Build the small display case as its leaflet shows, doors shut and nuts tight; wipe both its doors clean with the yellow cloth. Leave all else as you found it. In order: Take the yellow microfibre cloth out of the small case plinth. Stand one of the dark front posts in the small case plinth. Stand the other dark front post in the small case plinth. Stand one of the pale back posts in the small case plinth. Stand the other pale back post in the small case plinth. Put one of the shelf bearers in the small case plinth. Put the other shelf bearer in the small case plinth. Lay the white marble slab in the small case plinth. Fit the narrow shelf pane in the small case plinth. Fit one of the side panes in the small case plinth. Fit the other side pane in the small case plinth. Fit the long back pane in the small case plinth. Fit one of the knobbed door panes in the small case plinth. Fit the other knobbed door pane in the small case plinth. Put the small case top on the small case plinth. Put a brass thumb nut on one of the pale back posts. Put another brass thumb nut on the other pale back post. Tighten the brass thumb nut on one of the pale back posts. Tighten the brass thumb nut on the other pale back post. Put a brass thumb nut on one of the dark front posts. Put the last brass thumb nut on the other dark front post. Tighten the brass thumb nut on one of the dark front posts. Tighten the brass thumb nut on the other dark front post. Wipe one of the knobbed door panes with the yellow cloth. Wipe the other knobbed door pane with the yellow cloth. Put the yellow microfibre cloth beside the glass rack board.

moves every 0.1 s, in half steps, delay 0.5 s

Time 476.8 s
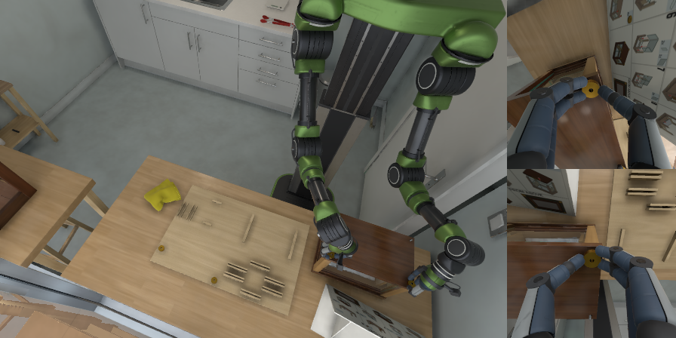C557 R590740318499600501405499532016t500482644i512514645m488515646e566696407 L659740293502600500425502434015t500518643i512486645m488486645e666709389

R500496504500494500500t500497500i500502500m500503500 L498496502500496500500t500502500i500498500m500498500
R500498504500446502500 L500498502500446500500
R498500504500402502500t500499500 L498498504500402500500t500501500
R498498502500370500500t500502500 L500498504500370500500i500499500
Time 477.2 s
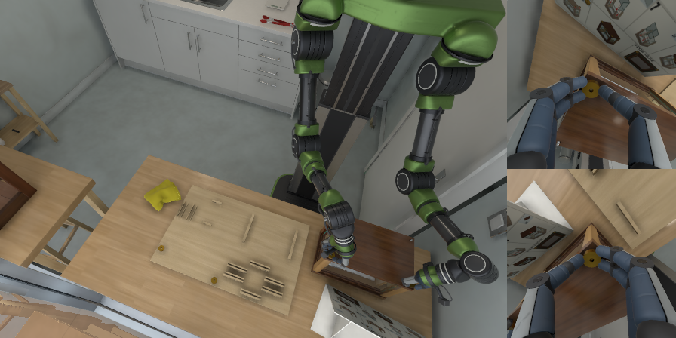C557 R590740318500600500451500587018t500481644i512515645m488516646e568703416 L659740293501600499400501501017t500519644i512485645m488485646e669703379

R498496502500356498500t500502500i500502500m500502500 L498498504498356500500
R498496500500350498500t500501500m500503500 L498498504498352500500
R500498502500356498500t500497501i500498501m500496500 L496498504496358502500t500503501i500502501m500502500
R500496502500388496500 L496496502496390502500t500500501i500500501m500501500
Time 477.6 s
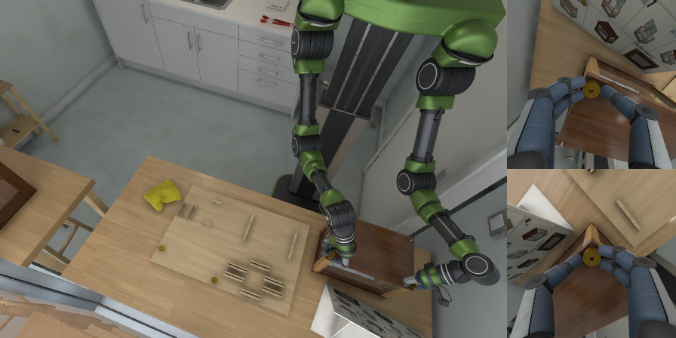C557 R590740318500600500445500583023t500478644i512518646m488519646e568703417 L659740293501600500400501494022t500521644i512483645m488482646e669702378

R502496502500428496500 L496496502496430502500t500490498i500507498m500508498
R500496504500470496500t500505499i500497499m500497499 L498496502496470500500t500479492i500515494m500515494
R500496502500506498500t500516495i500490496m500489496 L498498502498506500500t500475488i500519491m500520491
R498498504500554500500t500525489i500482492m500482492 L498498504500554498500t500478489i500518492
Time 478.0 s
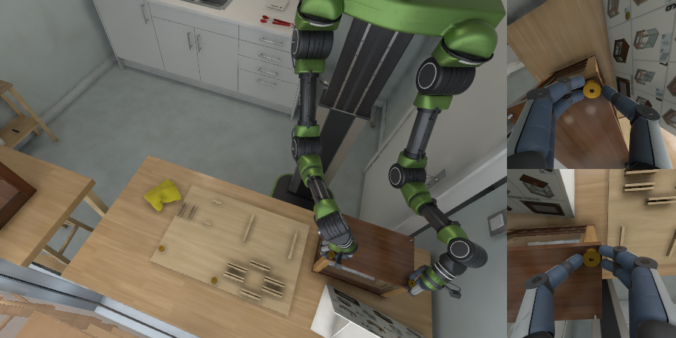C557 R590740318498600500402498520024t500479644i512519646m488521647e566697409 L659740294501600501434502425023t500522644i512482645m488482646e667708388

R500498504500600500500t500523489i500482492m500480491 L498496504502598498500t500478490i500518493m500520492
R498498504500630500500t500522490i500482493m500480491 L498496504500630500500
R498496504498644500500t500521491i500483493m500481492 L498496504500644500500
R498496504498648500500 L500496504500650502500
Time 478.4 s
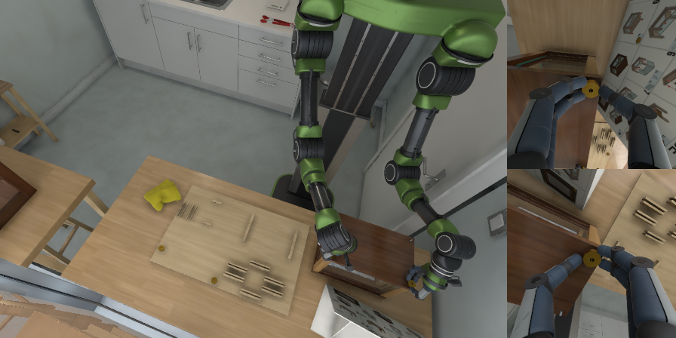C557 R590740318500600500402500480020t500479645i512516646m488517647e566690401 L659740293500600500468500405016t500518643i512485645m488485645e664711393

R500496504498644498500t500516494i500488496m500486495 L500496504500646502500t500483493i500513495m500515494
R500496504496612498500t500506498i500496499m500495499 L500496504500614504500t500494498i500504498m500505498
R500496504496572498500t500499500i500501500m500501500 L500496504500574504500t500501500i500499500m500499500
R500496504498536500500t500498500i500502500m500502500 L500496504500538502500t500502500i500498500m500498500
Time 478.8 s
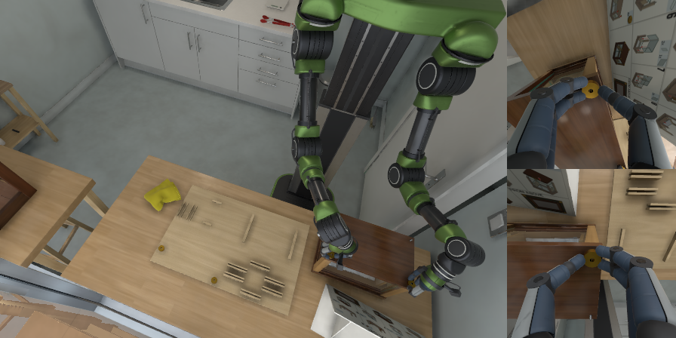C557 R590740318499600501405499532015t500483643i512514645m488515646e566696407 L659740293501600501425501433015t500518643i512486645m488486645e666709389

Rt500498499i500503499m500503499 Lt500502500i500498500m500498500
hold
hold
L498498502
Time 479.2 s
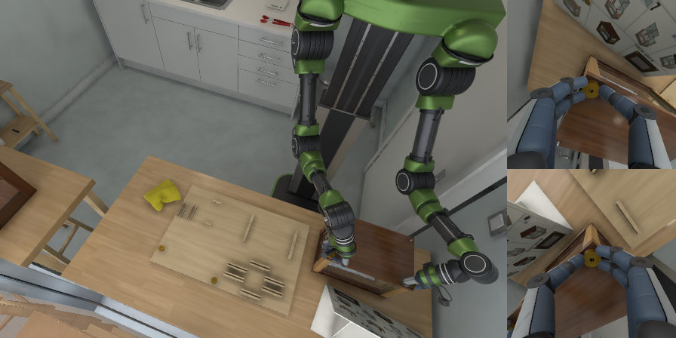C557 R590740318500600501451500587017t500481644i512515646m488516646e568703416 L659740293501600500400501501017t500519644i512485645m488485646e669703379

Rt500501500
R500498502498496500500t500502500 L498498502500496500500
R500500502498490500500 L498498502500488500500
R498500504500462500500 L500498504500460500500
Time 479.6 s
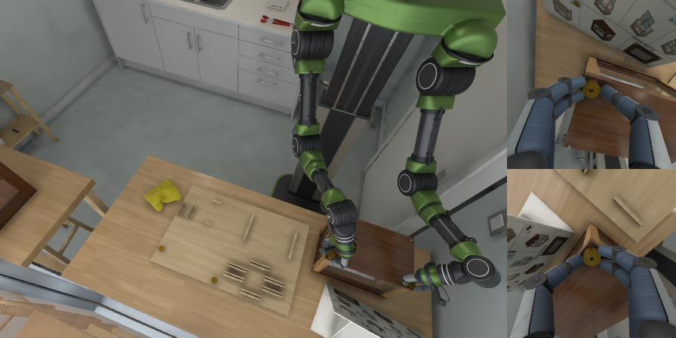C557 R590740318500600500460500592022t500479643i512518645m488518646e569703417 L659740293500600499401500512022t500521644i512483646m488482646e669701376

R498500504500420500500 L500498504500420500500t500499500
R498498504500382500500 L500498504500384500500t500498500
R498498502500360500500t500501500 L498496504498362500500
R498498502500354500500 L498496504498354500500
R500496502500350498500 L498496504496350500500t500497499
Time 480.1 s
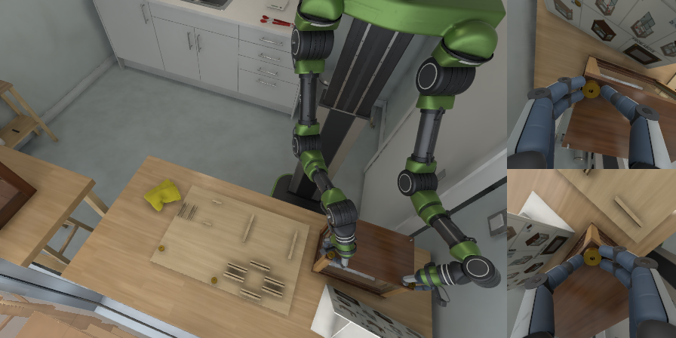C557 R591740318500600499457501590021t500480643i512519645m488519646e569703418 L659740293500600500400500508022t500521644i512483646m488482646e669701376

R500496502500370496500t500495502i500498502m500497501 L498496502496372502500t500501501
R500496504500408496500 L498496502496408502500t500492498i500506498m500507498
Ri500497501m500497501 Lt500483493i500514495m500514495
R500496504500488498500t500504499i500498499m500499499 L498498502498488500500t500476488i500519492m500519492
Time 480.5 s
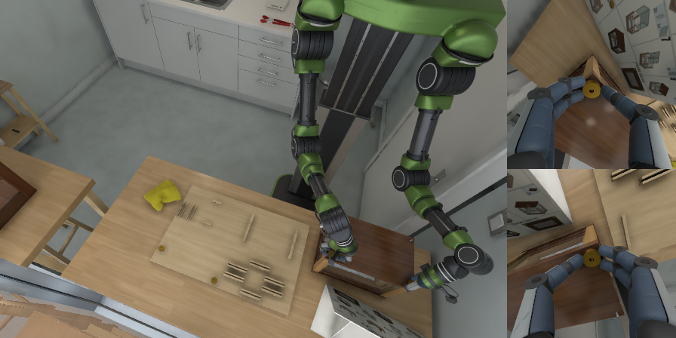C557 R590740318499600500413499549022t500480643i512519645m488519646e567700413 L659740293501600501414502449021t500521644i512483646m488482646e668706384

R500496504500530500500t500514496i500492497m500492497 L498498504498530498500t500478489
R500498502500578500500t500523491i500485493m500485493 L498498504500578498500t500478490i500518493m500519492
R500498504500616500500t500525488i500481491m500480491 L498496504500616500500
R498496504500638500500t500519491i500485493m500483493 L498496504500640500500
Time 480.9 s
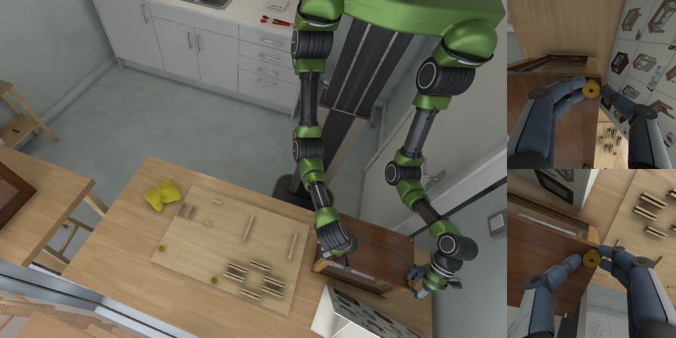C557 R590740318500600500401500484024t500476645i512517647m488517647e566691402 L659740293500600500465500406018t500519644i512484645m488484645e665710392

R498496506498646498500t500517493i500487495m500484494 L498496504500648502500
R500496506498650498500t500519492i500485494m500483493 L500496504500652502500
R500496504496630498500t500510496i500492497m500491497 L500496504500630502500t500488496i500509497m500510497
R502494504496594498500t500501500i500501500m500501500 L500496504500594504500t500501500i500501500m500501500
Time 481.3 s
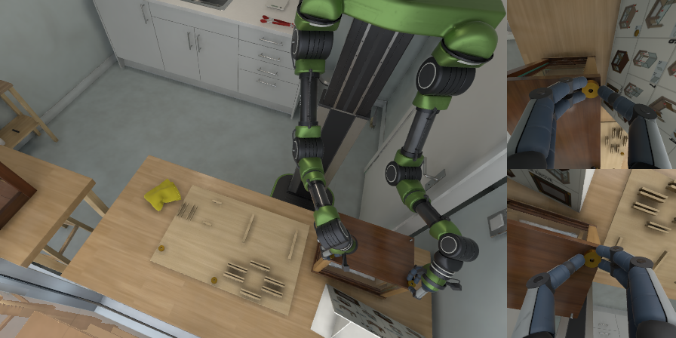C557 R590740317500600500400500504016t500482643i512515645m488515646e566693403 L659740293501600500447501415015t500517643i512486645m488485645e665710392

Rt500499500i500502500m500502500 Lt500501500i500499500m500499500
R502496504498514500500t500498500i500503500m500503500 L498496502502514502500t500502500i500498500m500498500
R500498504500470502500 L498498502500472500500
R498500504500422502500 L498498502500422500500
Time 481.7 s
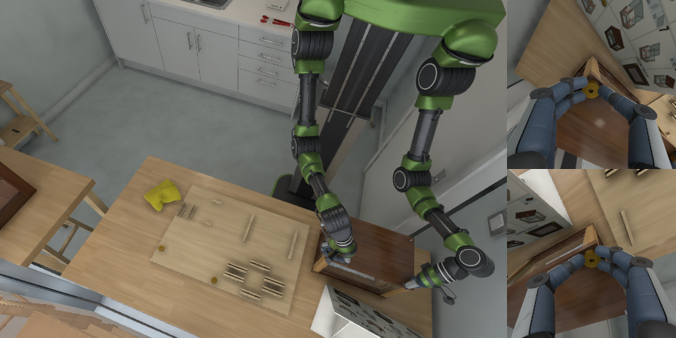C557 R590740318500600501433499575015t500482643i512514645m488515645e567701414 L659740293502600500402502479015t500518643i512486645m488485645e668706383

R496500502500384502500 L498498504500384500500
R498498502500362500500 L498498504500362500500t500500499
R498496502500352498500i500499500 L498498504498354500500t500499499
R500496500500350498500t500501499 L498498504496350500500
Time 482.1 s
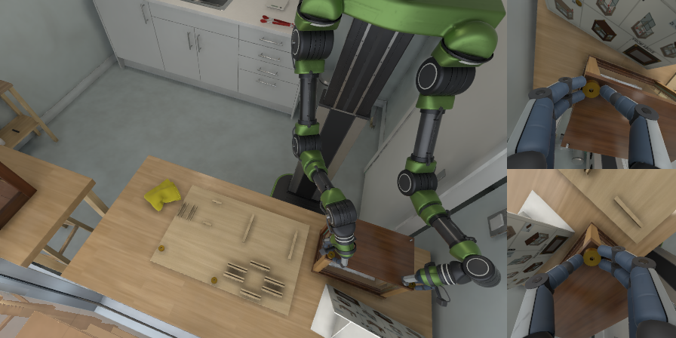C557 R590740318501600500457501590021t500480644i512518646m488518646e569703418 L659740293500600500400500508020t500521644i512484646m488483646e669702377

R500496500500370496500t500497501i500502501m500501500 L498496502496372500500t500500501i500501500m500501500
R502496502500408496500t500507498i500495498m500493498 L498496502496408502500t500490497i500509497m500509497
Rt500518494i500487495m500485495 Lt500480493i500517494m500517494
R500496504500488498500t500525489i500481492m500480492 L498496502496488500500t500478490i500518492m500519492
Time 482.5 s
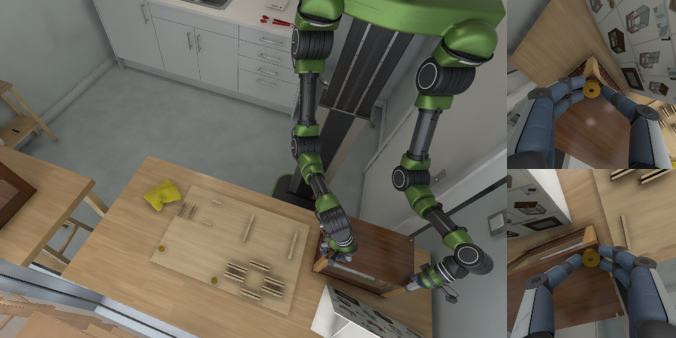C557 R590740318498600501413498549023t500479644i512518645m488518646e567700413 L659740294501600501414501449021t500521643i512483646m488483646e668706384

R498496502500530500500 L498496504498530498500t500478490i500519492m500519492
R498496502500578500500t500522490i500482493m500481492 L498496504500578498500
R498496502500616500500t500517493i500487495m500485494 L500496502500616500500
R498496504498638500500i500488496m500484494 L500496502500640500500
